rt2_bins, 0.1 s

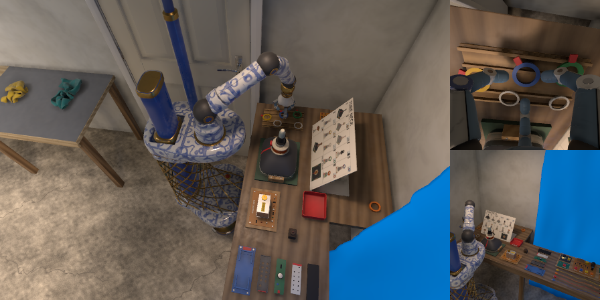R 410 342 46, -1 0 -100, 93 -38 -1, 56, tips 0 -36 137, 31 18 137, -31 18 137. Base. Camera 390 -774 1366, -17 51 -84, 98 20 -8

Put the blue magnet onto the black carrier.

0 129 128 122 128 128 128 154 128 128 128 128 128 128 128 128 128 128 128 128
